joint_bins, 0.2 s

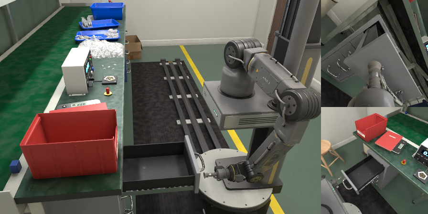R joints -103 93 -8 104 100 -79 -55, 254 267 53, 100 0 0, 0 -34 94, 40. Torso joints 357. Base. Camera 505 952 801, -10 -85 -52, -99 11 0

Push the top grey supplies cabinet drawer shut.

130 129 125 128 125 130 129 255 128 128 128 128
